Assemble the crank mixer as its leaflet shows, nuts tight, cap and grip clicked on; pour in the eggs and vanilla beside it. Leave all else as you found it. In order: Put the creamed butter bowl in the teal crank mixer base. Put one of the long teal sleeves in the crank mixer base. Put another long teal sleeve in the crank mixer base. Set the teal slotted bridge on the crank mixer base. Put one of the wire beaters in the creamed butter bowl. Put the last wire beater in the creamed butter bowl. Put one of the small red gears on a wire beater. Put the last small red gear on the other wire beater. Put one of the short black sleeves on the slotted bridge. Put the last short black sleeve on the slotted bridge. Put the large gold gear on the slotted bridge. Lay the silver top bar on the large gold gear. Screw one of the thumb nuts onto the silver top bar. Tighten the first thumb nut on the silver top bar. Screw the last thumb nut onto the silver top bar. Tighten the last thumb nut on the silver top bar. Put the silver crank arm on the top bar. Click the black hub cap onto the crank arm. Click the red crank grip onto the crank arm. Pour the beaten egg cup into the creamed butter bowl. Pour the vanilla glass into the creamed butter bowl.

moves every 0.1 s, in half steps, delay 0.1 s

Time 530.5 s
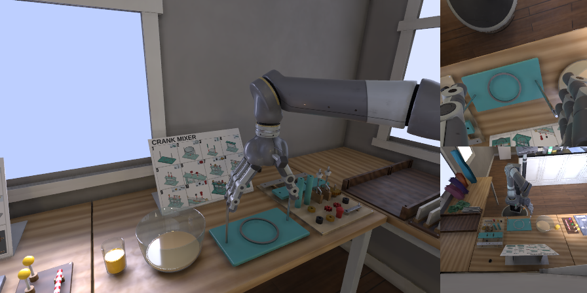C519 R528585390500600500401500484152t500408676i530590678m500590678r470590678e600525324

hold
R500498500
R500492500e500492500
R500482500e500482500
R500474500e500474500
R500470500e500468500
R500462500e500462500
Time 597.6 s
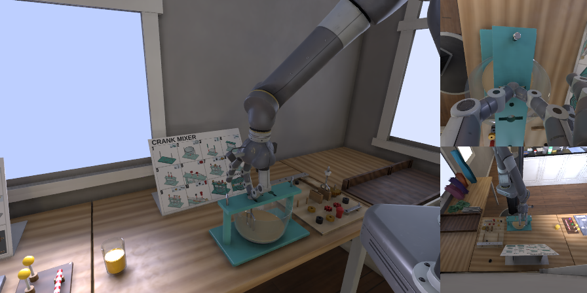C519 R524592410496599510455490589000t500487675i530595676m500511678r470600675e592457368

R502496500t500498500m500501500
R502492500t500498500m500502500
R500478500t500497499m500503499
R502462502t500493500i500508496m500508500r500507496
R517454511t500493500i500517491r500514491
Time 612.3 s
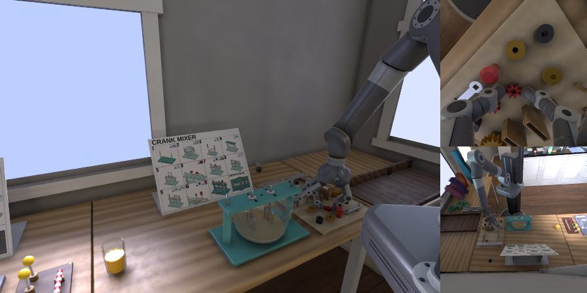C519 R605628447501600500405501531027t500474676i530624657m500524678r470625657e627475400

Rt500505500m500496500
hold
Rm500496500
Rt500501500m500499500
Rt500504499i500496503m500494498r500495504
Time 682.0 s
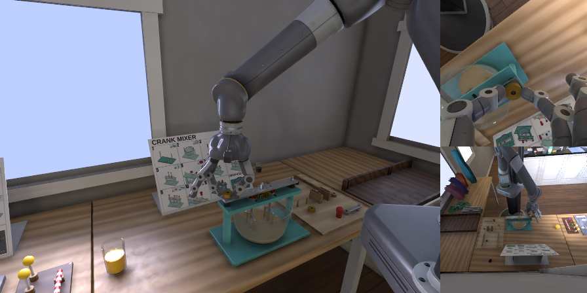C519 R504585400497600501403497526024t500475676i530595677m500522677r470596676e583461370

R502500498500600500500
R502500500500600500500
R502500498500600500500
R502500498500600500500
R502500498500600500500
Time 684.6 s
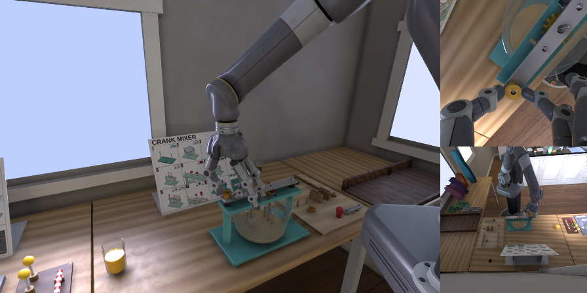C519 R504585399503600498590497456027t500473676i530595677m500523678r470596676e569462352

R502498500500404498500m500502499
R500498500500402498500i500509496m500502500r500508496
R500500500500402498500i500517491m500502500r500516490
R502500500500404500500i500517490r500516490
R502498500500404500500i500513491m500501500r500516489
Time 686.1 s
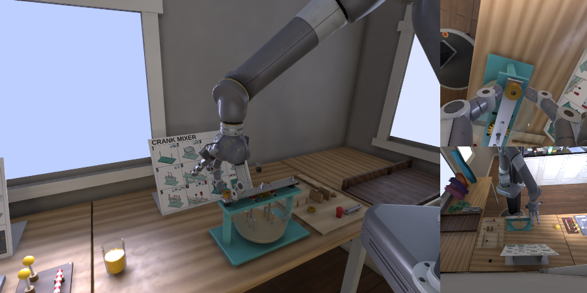C519 R504585399496600504428494570034t500470676i530624657m500528678r470624657e582459365

R500500500500404500500
R500500500500402498500
R500500502498402498500
R500500502498404500500
R500500502500404500500
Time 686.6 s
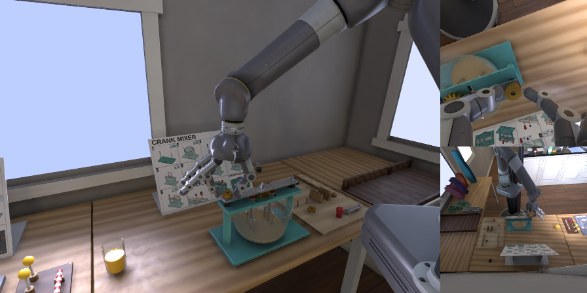C519 R504585399495600499402495481034t500470676i530625657m500528678r470624657e585461373

R502500500500404500500
R500500500500402500500
R500500500500402500500
R500500500500404500500
R500500500500404500500
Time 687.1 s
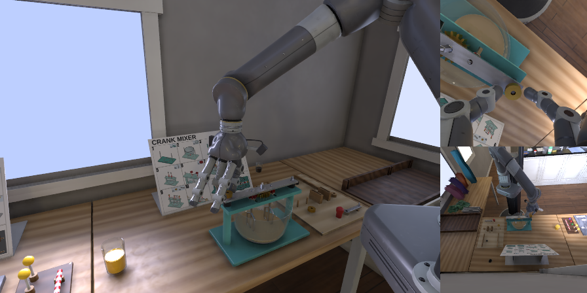C519 R504585399498600495468495406035t500470676i530625657m500528678r470624657e588466383

R500500500500402500500
R500500500500404500500
R500500500500404500500
R500500500500404498500
R500500500500410500500
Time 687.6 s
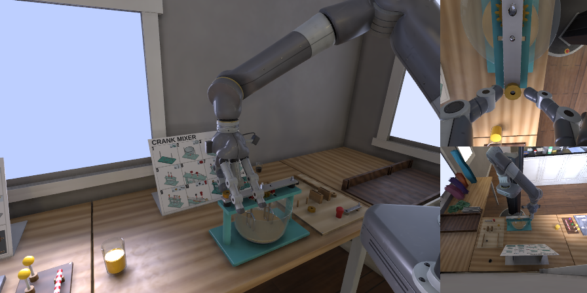C519 R504585399502600495550495414035t500470676i530625657m500528678r470624657e589470389

R500500500500444500500
hold
hold
hold
R500500500t500504500m500496500
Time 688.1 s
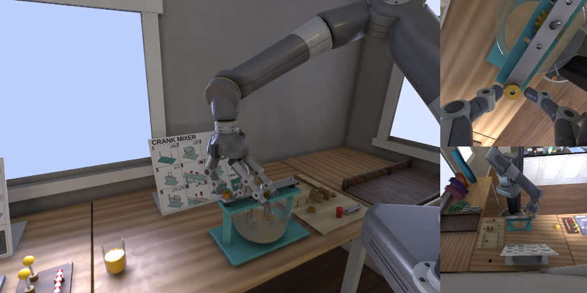C519 R504585399505600497582494443035t500470676i530625657m500528678r470624657e589472391

R500500500500504500500t500505500m500495500
R500500500500508500500t500505500
R500500500500518500500t500505500m500495500
R502500500500552500500t500499500m500495500
R502500500500584500500t500501500m500499500
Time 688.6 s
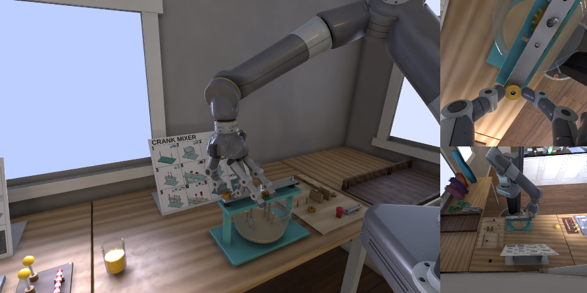C519 R504585399504600496577494437026t500474676i530625657m500523678r470624657e589472391

R502500500500598500500t500505498i500498502m500495498r500499501
R500500500500600500500t500510497i500493506m500490496r500494505
R500498500500598500500t500512496i500493506m500486495r500493506
R502498498500598500500i500492506r500492506
R502498498500598500500i500492506m500486495r500492506
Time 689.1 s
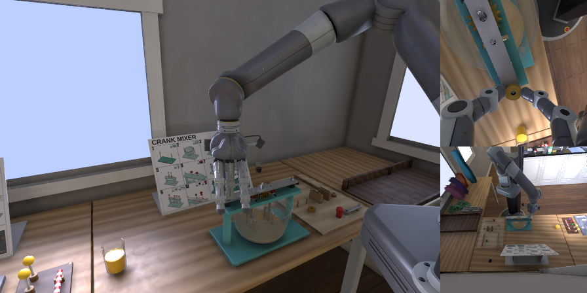C519 R504585400500600494498494400023t500475676i530620661m500522678r470620661e588468385

R500498498500598500500i500492506r500492506
R500498498500600500500i500492505r500492505
R500498498500600500500i500492505r500492505
R500498500502598500500i500492505r500492505
R500498500502598500500i500492505r500492505
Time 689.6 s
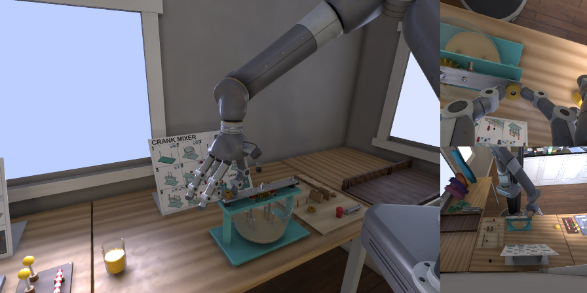C519 R504585399496600497416494446023t500475676i530608670m500521678r470608669e587463377

R502498500500596500500i500492504r500492504
R500498500500594502500r500493503
R500498500500594500500i500496502r500494502
R500498500500594500500i500496501
R500498500500594500500
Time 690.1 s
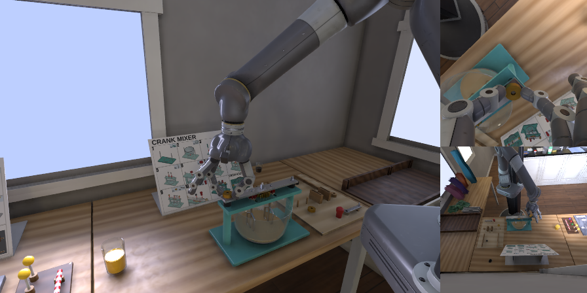C519 R504585399495600502407495536023t500475676i530598675m500521678r470596675e583460368

R502496500500594500500
R500498500500596500500
R500498500502598500500
R502498500502598500500
R502498500500598500500
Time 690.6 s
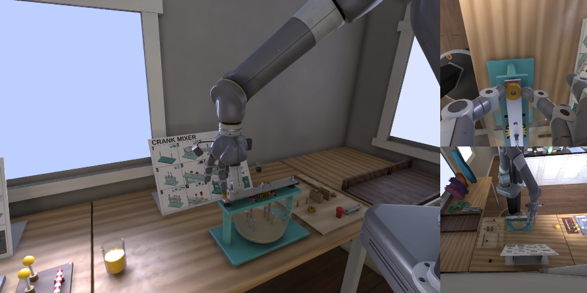C519 R504585400499600505474495596023t500475676i530594676m500521678r470594676e579460362

R502498500500600500500
R502498500500600500500
R502498500500598500500
R502498500500598500500
R502498500500598500500
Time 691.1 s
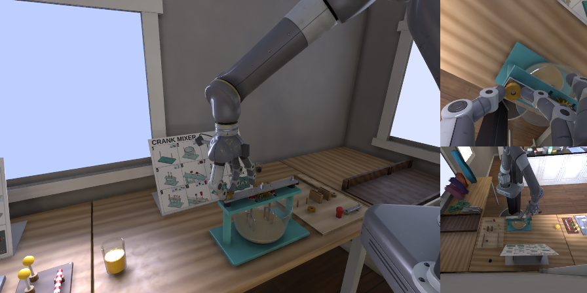C519 R504586400504600504565495576023t500475676i530594676m500521678r470594676e574461358

R502496500500600500500
R502498500500600500500
R502498500500598500500
R502496498500598500500
R502498498500598500500
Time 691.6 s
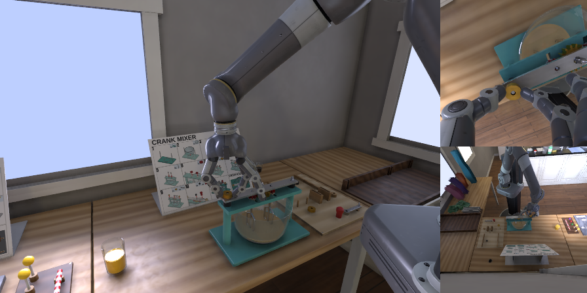C519 R504586400505600499599495489023t500475676i530594676m500521678r470594676e569462354

R502498500500568500500
R502496500500526500500
hold
hold
Rt500507498m500491497
R500498498500494500500t500502499m500498499
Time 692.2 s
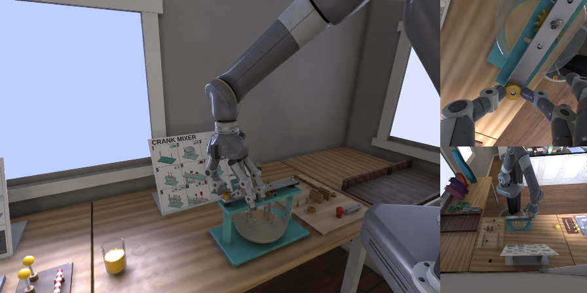C519 R504586400504600496582495443023t500475676i530594676m500521678r470594676e568462352

R500498498500480500500t500499500m500501500
R502498498500464500500t500498500m500502500
R502498500502438500500t500497500m500503500
R502498500502414500500t500496500m500504500
R500500500500404500500i500504498m500504500r500504498
